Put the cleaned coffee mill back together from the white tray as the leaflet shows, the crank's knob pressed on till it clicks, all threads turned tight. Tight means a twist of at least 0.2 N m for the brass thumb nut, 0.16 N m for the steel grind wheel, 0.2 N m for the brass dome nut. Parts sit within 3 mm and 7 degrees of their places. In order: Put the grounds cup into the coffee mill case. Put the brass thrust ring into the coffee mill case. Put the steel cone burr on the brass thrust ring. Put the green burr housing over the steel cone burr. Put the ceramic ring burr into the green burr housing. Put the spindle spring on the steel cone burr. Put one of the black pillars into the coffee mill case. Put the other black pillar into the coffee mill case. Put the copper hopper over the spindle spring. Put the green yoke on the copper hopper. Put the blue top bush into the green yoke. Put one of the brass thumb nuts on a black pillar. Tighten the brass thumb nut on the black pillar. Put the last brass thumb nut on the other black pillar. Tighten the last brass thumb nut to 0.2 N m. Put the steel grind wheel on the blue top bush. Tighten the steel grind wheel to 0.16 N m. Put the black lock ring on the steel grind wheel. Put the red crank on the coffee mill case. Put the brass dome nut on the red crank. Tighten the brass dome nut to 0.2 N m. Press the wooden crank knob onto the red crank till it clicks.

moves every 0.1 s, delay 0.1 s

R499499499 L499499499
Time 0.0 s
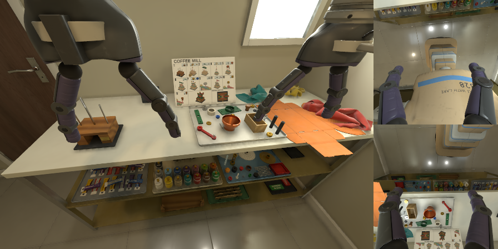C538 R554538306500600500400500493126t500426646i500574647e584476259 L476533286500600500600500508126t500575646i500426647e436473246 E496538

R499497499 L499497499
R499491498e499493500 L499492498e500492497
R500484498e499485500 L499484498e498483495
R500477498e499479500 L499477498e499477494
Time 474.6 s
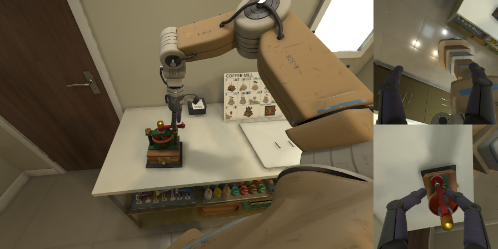C542 R490596357500600500481500402033t500475646i500524646e537508333 L396537245500600500581500559126t500575646i500426647e413474191 E464542

R500485493500490500500
R492482493500479500500
R483483494500468500500e479495490
R473484496500458500500e469498486
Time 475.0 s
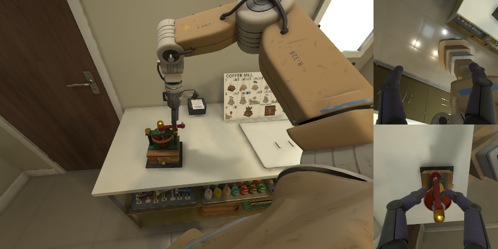C542 R487591355500600499503499400033t500475646i500524646e536505331 L396537245500600500581500559126t500575646i500426647e413474191 E464542

R468487496500453500500e463501484
R469492496501453500500e464506485
R475498496501456500500e471509488
R486508497500467500500e483511495
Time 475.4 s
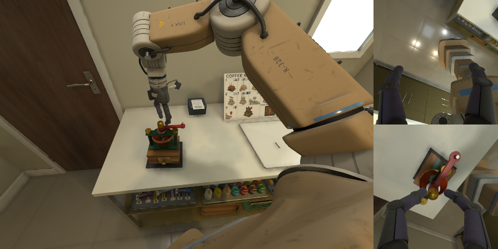C542 R475587354501600500563499422033t500475646i500524646e524505325 L396537245500600500581500559126t500575646i500426647e413474191 E464542

R496514498500478501500e493512503
R501511499500489501500
hold
R502499499
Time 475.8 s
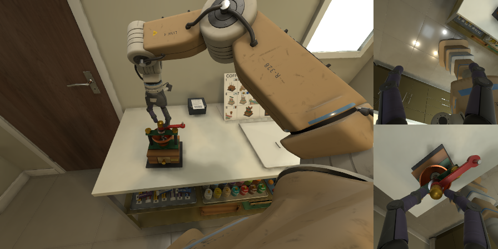C542 R472591354500600500581500442033t500475646i500524646e520509324 L396537245500600500581500559126t500575646i500426647e413474191 E464542

R501499499500500500500
R501499499
hold
Rt500505500i500496501
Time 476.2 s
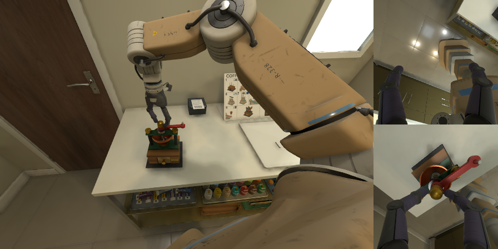C542 R472591354500600500581499442033t500475646i500524646e520509325 L396537245500600500581500559126t500575646i500426647e413474191 E464542

hold
Rt500505500i500496500
Rt500505500i500494500
Rt500505500i500494500
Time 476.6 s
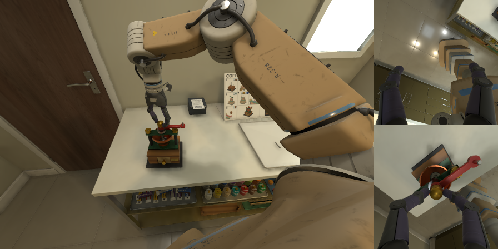C542 R472591354500600500581500442024t500480646i500521647e520509325 L396537245500600500581500559126t500575646i500426647e413474191 E464542

Rt500505500i500499500
Rt500511496i500483493
Rt500521490i500467483
R502499499500502500500t500529483i500456472
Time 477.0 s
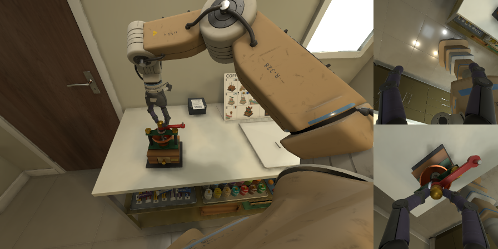C542 R472591354500600500581499442020t500483646i500519647e520509325 L396537245500600500581500559126t500575646i500426647e413474191 E464542

R502499499500515500500i500457473
R502498499500530500500t500529483i500457473
R501498499500544500500t500529484
R501498498501553500500e497507502
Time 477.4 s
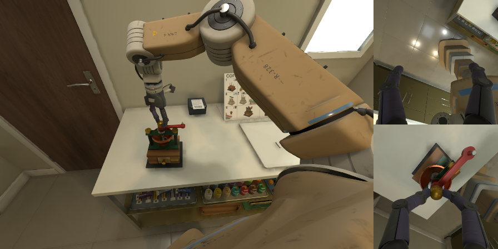C542 R472591354500600499561499421017t500484645i500518646e520510325 L396537245500600500581500559126t500575646i500426647e413474191 E464542

R501498498501557500500e498502500
R501498498500558500500e498501499
R501498498500558500500e498501499
R500498498500560500500
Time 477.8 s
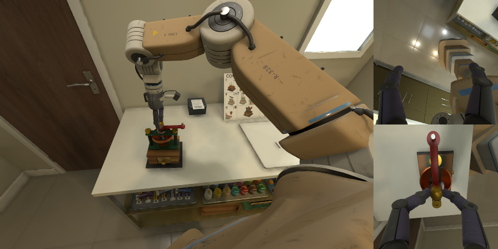C542 R472591354500600499485499401017t500484645i500518646e519511326 L396537245500600500581500559126t500575646i500426647e413474190 E464542

R500498498501560500500e497502499
R500498498500559500500e498500498
R500498499500558500500e499500498
R500498499500554500500e496501498
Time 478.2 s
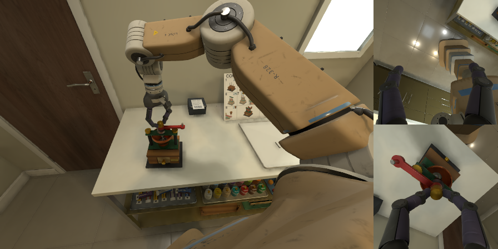C542 R472592354500600499415500447017t500484645i500518646e520512326 L396537245500600500581500559126t500575646i500426647e413474191 E464542

R500498499501536500500
hold
hold
hold
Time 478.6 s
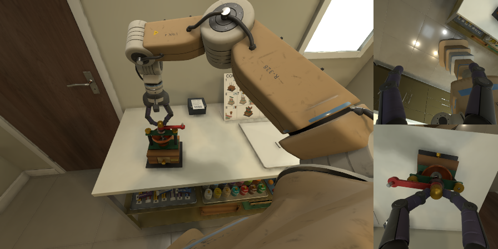C542 R472592354500600500401500486017t500484645i500518646e520512326 L396537245500600500581500559126t500575646i500426647e413474191 E464542

R500497498500508500500
R500497498500516500500e497499497
R500498498500513500500
hold
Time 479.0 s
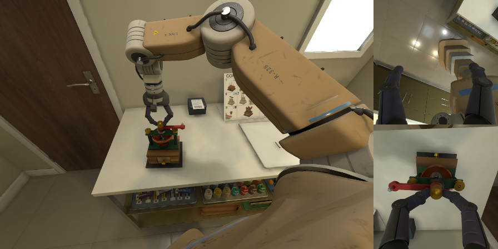C542 R472591353500600500400500499017t500484645i500517646e520512326 L396537245500600500581500559126t500575646i500426647e413474191 E464542

hold
R499497498500508500500
R499497498500515500500
R500497499500513500500
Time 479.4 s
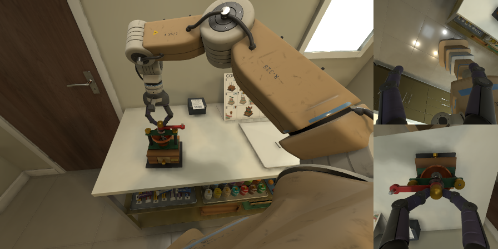C542 R472591353500600500400500508017t500484645i500517646e520512326 L396537245500600500581500559126t500575646i500426647e413474191 E464542

hold
R500498498
hold
hold
R500497498501508500500e498497497
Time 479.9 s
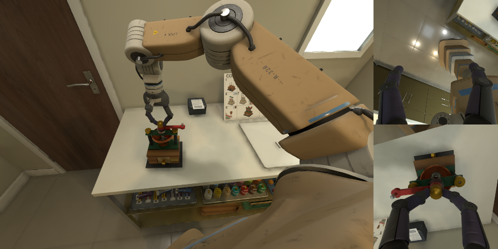C542 R472591354500600500401500516017t500484646i500517646e519512326 L396537245500600500581500559126t500575646i500426647e413474191 E464542

R500497498501515500500
R500497498500513500500
hold
hold
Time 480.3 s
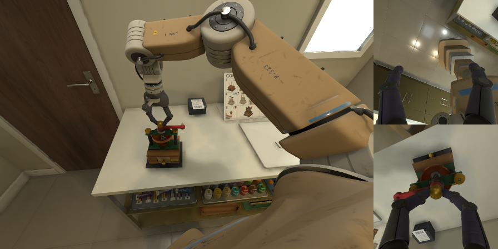C542 R472591354500600500404500529017t500484646i500517646e520512326 L396537245500600500581500559126t500575646i500426647e413474191 E464542

R499497498500509501500
R499497498500516500500e497499497
R500498498500513500500i500459475
hold
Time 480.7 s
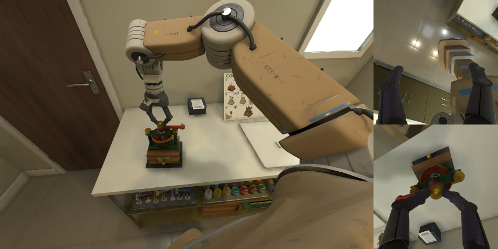C542 R472591353500600500408500540017t500484646i500517646e520512326 L396537245500600500581500559126t500575646i500426647e413474191 E464542

hold
hold
R499497499501513500500
R499497498501523500500e496502498
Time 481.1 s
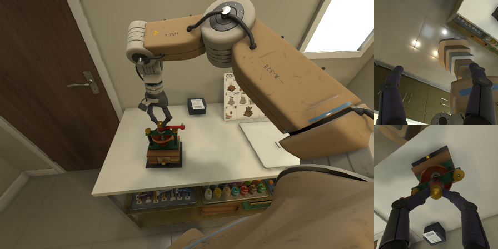C542 R472592354500600500410500544017t500484646i500517646e520511326 L396537245500600500581500559126t500575646i500426647e413474191 E464542

R499498498500518500500
R499498498500508500500
hold
hold
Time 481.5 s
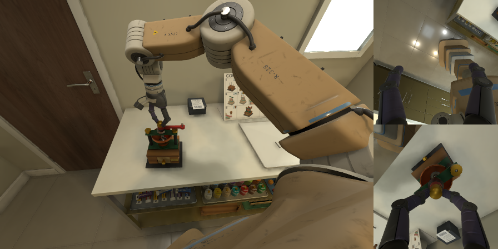C542 R472591354500600500422500563017t500483646i500517646e519512326 L396537245500600500581500559126t500575646i500426647e413474191 E464542

R499497498500513501500
R499497498500524501500e497502500
R499498499500519500500
hold
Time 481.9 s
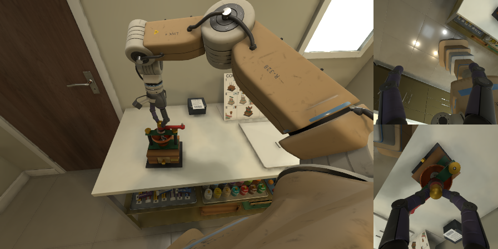C542 R472591353500600500433500574017t500483646i500517646e520512327 L396537245500600500581500559126t500575646i500426647e413474191 E464542

hold
hold
R499497499500509500500
R499497499500516500500
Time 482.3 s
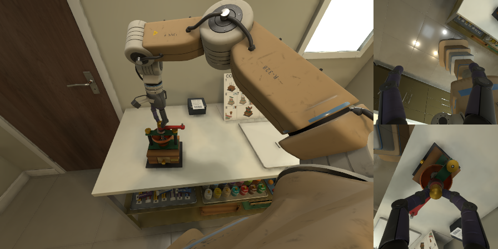C542 R472592354500600500438500578017t500483646i500517646e519512326 L396537245500600500581500559126t500575646i500426647e413474191 E464542

R499498499500513501500
R499497499500506501500
hold
hold
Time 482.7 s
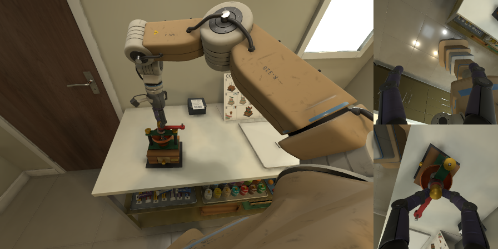C542 R472592354500600500450500587017t500483646i500517646e519513327 L396537245500600500581500559126t500575646i500426647e413474191 E464542

R499497499501501500500t500524488i500467483
Rt500508497i500488496
Rt500499500i500501500
R500498499t500497500i500503500
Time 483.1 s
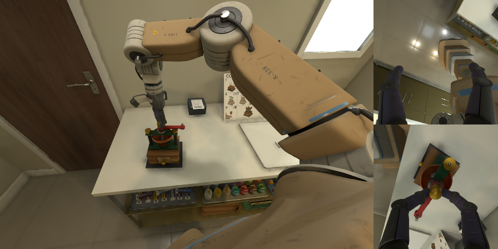C542 R472592354500600500450500587018t500482646i500517646e519513327 L396537245500600500581500559126t500575646i500426647e413474191 E464542

Rt500496500i500505500
Rt500495499i500507500
Rt500495499
Rt500497500i500503500
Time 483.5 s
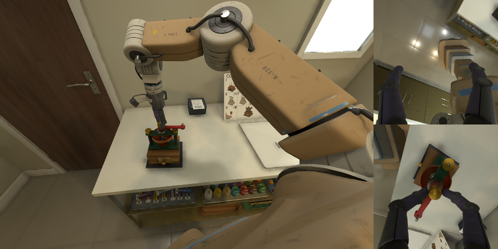C542 R472591354500600500451500587028t500477646i500522646e520513327 L396537245500600500581500559126t500575646i500426647e413474191 E464542

Rt500499500
hold
Rt500501500
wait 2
R504483499t500494500i500506500e499488493
R510470501e502479490
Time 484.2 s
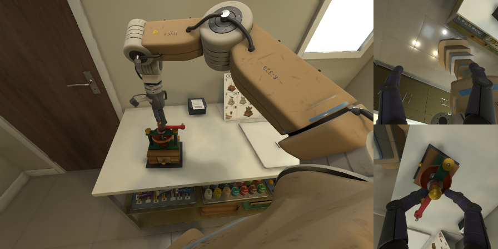C542 R472591354500600500451500587034t500475646i500525646e520513327 L396537245500600500581500559126t500575646i500426647e413474191 E464542

R528476506501498498500e517481499
R546492513502496497500e532488511
R558504517502495496500
R561511518503496496500
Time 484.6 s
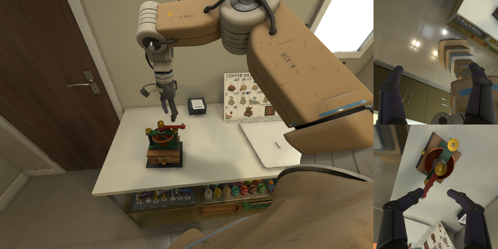C542 R485583358503600503448499585045t500469646i500531647e528505327 L396537245500600500581500559126t500575646i500426647e413474191 E464542

R559513517503496496500
R560514517503495495500
R560514517503495495500e537503507
R560513517503496495500
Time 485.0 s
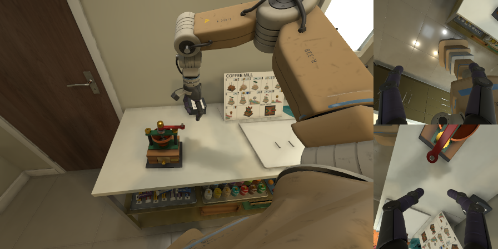C542 R510590365508599507442499581045t500469646i500531647e547506333 L396537245500600500581500559126t500575646i500426647e413474191 E464542

R559513516503496496500
R559514517503495495500
R558513517503495495500
R558512517503496496500
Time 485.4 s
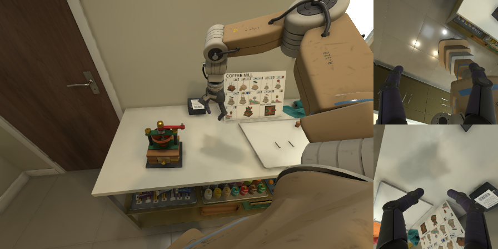C542 R535596373514598512436500577045t500469646i500531647e564508335 L396537245500600500581500559126t500575646i500426647e412474191 E464542

R558513517504496496500
R558513516504496496500
R559513517504496496500e535524496
R558513517504496497500e534528495
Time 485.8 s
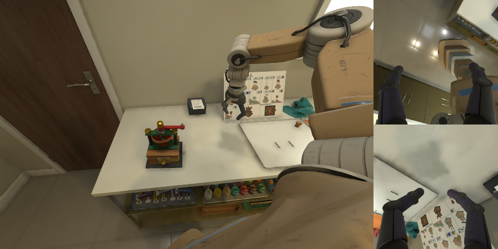C542 R559602381517597517432500573045t500469646i500531647e580514333 L396537245500600500581500559126t500575646i500426647e412474191 E464542

R558513517503496497500e532530493
R559512517504497497500e528528492
R560513517504497496500e525530491
R559513517504496496500e520526491
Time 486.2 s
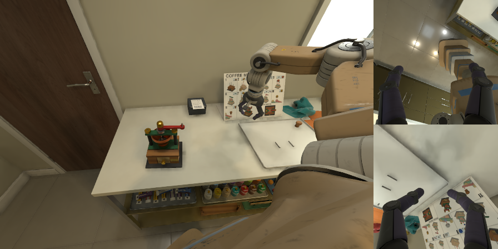C542 R584608389520596522428499569045t500469646i500531647e594526330 L396537245500600500581500559126t500575646i500426647e412474191 E464542

R559512517504496496500e515522493
R558512518504496497500e510518495
R557513517504497497500
R554515516505497496500
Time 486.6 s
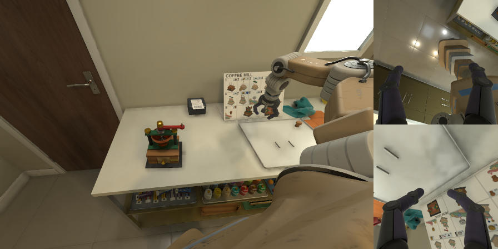C542 R608615396522594526424500565046t500469646i500531647e601536327 L395537245500600500581500559126t500575646i500426647e412474191 E464542

R537519512504497497500
R519522507
R506514503
hold
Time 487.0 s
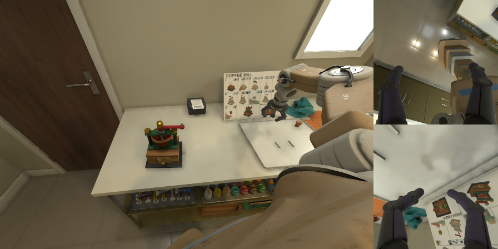C542 R622623400524592530422500563046t500469646i500531647e599540328 L395537245500600500581500559126t500575646i500426647e412474191 E464542

hold
hold
hold
hold
R497498498
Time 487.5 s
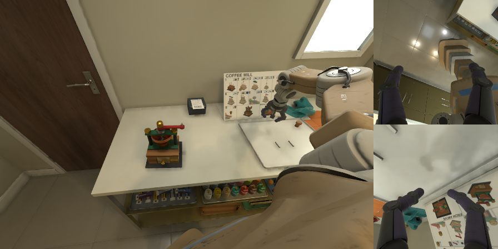C542 R622624401524592530422500563046t500469646i500531647e599541328 L395537245500600500581500559126t500575646i500426647e412474191 E464542

R496498498
hold
hold
hold
B499498500
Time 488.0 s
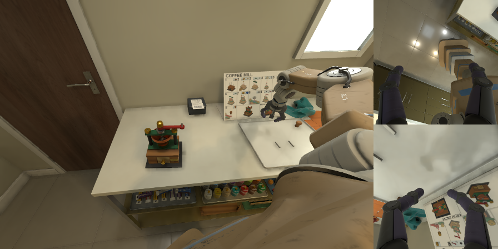C542 R621624401524592530422500563046t500469646i500531647e599540328 L395537245500600500581500559126t500575646i500426647e412474191 E464542

B495491500
B490482500
B485474500
B481467500
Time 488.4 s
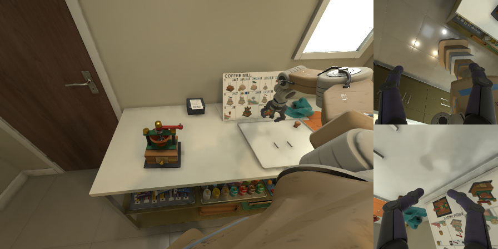C542 R622623401525592531422500563046t500469646i500531647e601541328 L396537245500600500581500559126t500575646i500426647e414474191 E464542

B478461500
R500498499 B476456500
B475454500
B474454500
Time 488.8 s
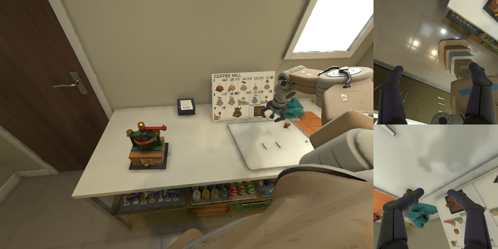C542 R622624401524592530422500563046t500469646i500531647e600541328 L396537245500600500581500559126t500575646i500426647e413474191 E464542

B475455500
B478459500
B481465500
B484471500
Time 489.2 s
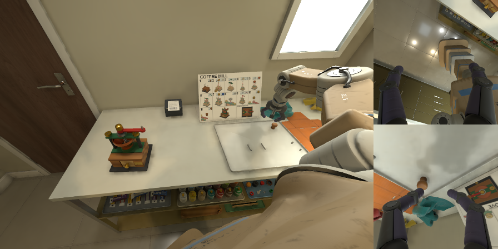C542 R621624401524592530422500563046t500469646i500531647e599540328 L395537245500600500581500559126t500575646i500426647e411474191 E464542

B488479500
B494489500
hold
R498497498
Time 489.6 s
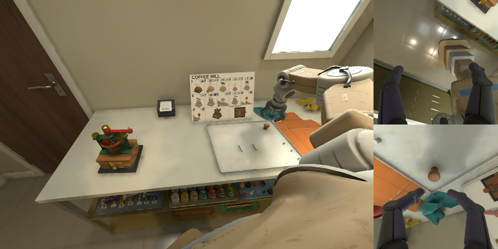C542 R620624401524592530422500563046t500469646i500531647e598540328 L395537245500600500581501559126t500575646i500426647e410474191 E464542

hold
hold
hold
hold
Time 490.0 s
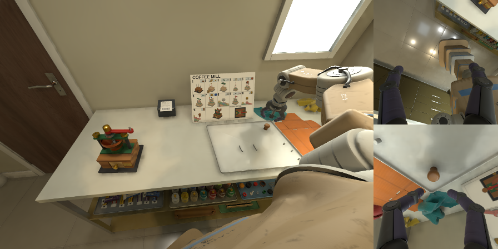C542 R621624401524592530422500563046t500469646i500531647e600540328 L395537245500600500581500559126t500575646i500426647e412474191 E464542

hold
hold
R502508497
R504520496
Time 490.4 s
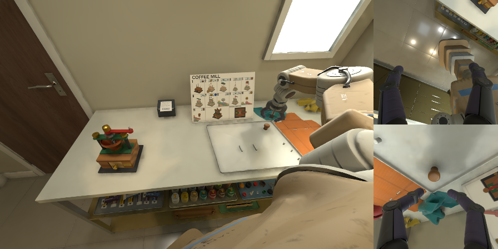C542 R621624401524592530422500563046t500469646i500531647e599540328 L395537245500600500581500559126t500575646i500426647e412474191 E464542

R503526497
R501525498
R500518498
R499511498
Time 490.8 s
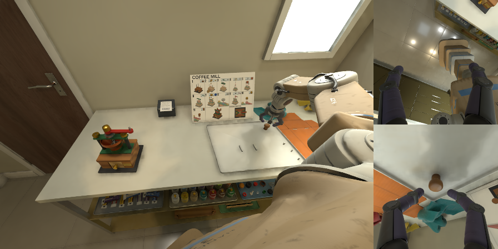C542 R623634400525592530422500563046t500469646i500531647e597545330 L395537245500600500581500559126t500575646i500426647e412474191 E464542

R499504498
hold
hold
hold
